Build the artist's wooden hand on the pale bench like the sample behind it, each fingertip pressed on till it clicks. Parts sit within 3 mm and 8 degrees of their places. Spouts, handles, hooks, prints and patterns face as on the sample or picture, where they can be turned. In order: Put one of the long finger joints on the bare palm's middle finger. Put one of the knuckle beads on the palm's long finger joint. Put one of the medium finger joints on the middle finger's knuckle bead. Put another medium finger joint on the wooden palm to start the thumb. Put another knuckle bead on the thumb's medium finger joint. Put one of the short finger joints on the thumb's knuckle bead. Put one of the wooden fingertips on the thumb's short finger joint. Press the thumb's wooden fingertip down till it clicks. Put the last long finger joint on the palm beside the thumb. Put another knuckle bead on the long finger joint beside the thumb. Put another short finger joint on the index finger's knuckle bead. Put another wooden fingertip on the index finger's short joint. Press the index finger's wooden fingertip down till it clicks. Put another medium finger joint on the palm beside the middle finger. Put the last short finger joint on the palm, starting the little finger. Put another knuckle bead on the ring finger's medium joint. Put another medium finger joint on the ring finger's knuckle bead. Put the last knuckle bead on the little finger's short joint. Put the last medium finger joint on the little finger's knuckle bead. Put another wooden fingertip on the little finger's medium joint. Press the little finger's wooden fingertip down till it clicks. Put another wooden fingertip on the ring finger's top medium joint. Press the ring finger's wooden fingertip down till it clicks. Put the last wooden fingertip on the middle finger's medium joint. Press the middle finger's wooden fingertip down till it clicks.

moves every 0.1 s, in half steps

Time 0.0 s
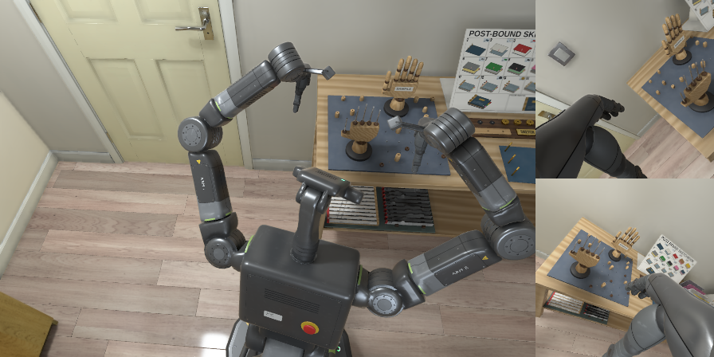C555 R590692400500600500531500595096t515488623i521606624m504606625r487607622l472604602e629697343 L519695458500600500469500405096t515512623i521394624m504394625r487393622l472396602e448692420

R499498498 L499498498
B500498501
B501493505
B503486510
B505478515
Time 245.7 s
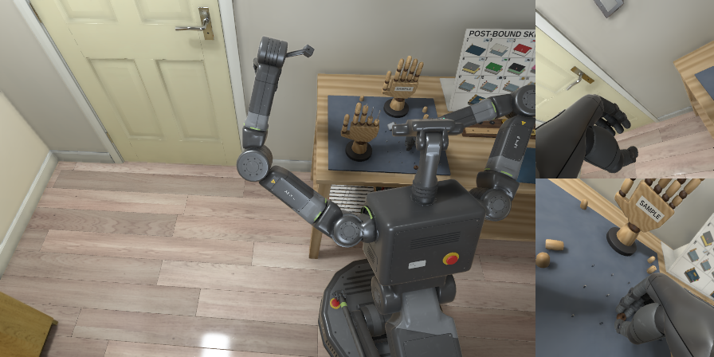C555 R622774471500600500532500595008t514535625i521557626m504559628r487570621l472571609e690712458 L498704482500600500516500401029t515475624i521431625m504431625r488430622l472428609e484715412

R484426501500494500500t500511497e497468481
R472410501500490500500t501511497e490464480
R461404502500488500500e480464484
R453402501500486500500e470464486
R451404501500484500500e466466488
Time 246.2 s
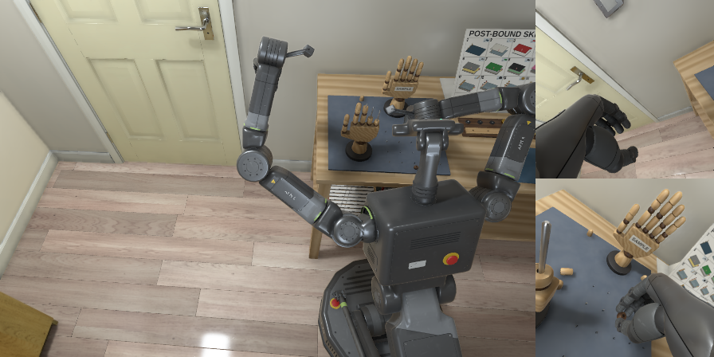C555 R614752472501600500525500597007t514537624i522558627m503560628r487570621l472571609e686703453 L498704482500600500516500401029t515475624i521431625m504431625r488430622l472428609e484715412

R452406500501484502500e465470489
R452406500501486502500e462470489
R448408500500486500500e455470489
R441412497500484500500e445470488
R433418496501484502500e438474488
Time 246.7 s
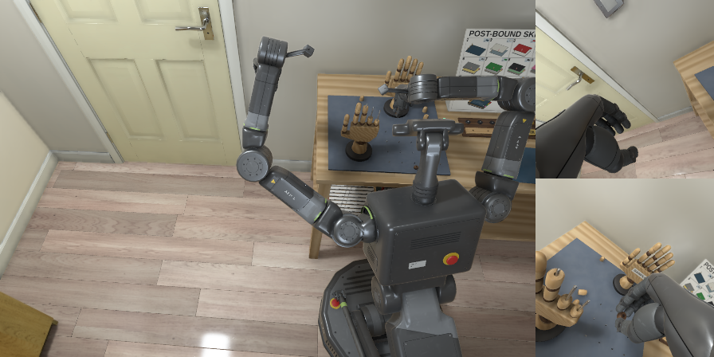C555 R600729472501600500511500599007t514537624i522558627m503560628r487570621l472571609e675694449 L498704482500600500516500401029t515475624i521431625m504431625r488430622l472428609e484715412

R426428493501486502500e429476489
R424440492500488500500e424480489
R431456492501488502500e431484489
R444476493501492502500
R463494495501494502500
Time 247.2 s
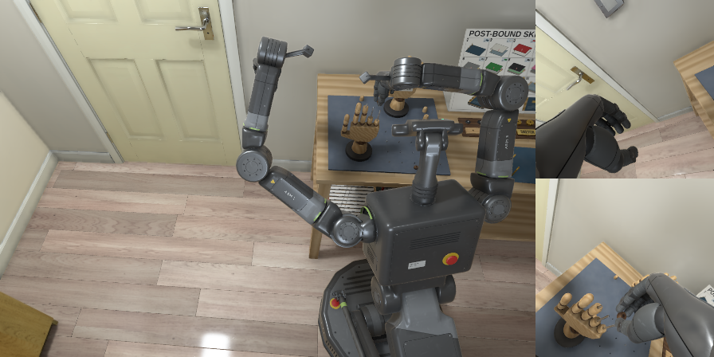C555 R583716471500600500501500600007t514537624i522558627m503560628r487570621l472571609e658689446 L498704482500600500516500401029t515475624i521431625m504431625r488430622l472428609e484715412

R483504496
R496504498
hold
hold
hold
R502504496503500501500
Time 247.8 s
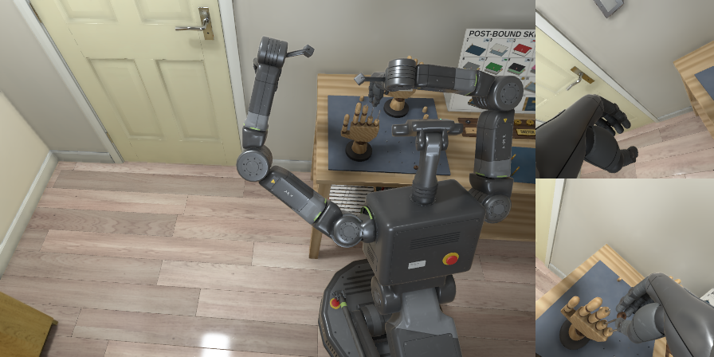C555 R579717471500600500499500600007t514537624i522558627m503560628r487570621l472571609e656689446 L498704482500600500516500401029t515475624i521431625m504431625r488430622l472428609e484715412

R503510493506500501500
R504510495
R503508498503500501500
R503508498
R503508498
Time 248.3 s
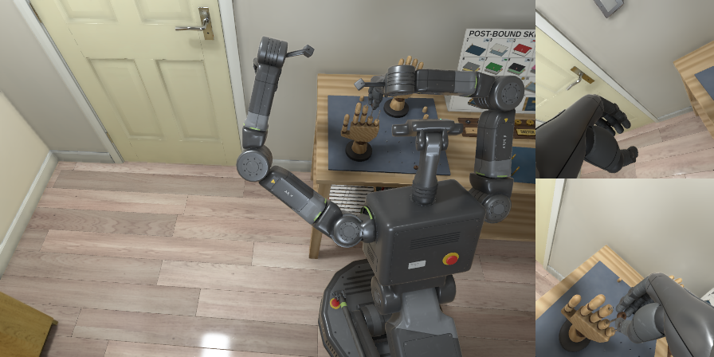C555 R579719470500600503499497600007t514537624i522558627m503560628r487570621l472571609e657690447 L498704482500600500516500401029t515475624i521431625m504431625r488430622l472428609e484715412

R503504498
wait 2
R502498499
R502500499
R502510499
R503520498
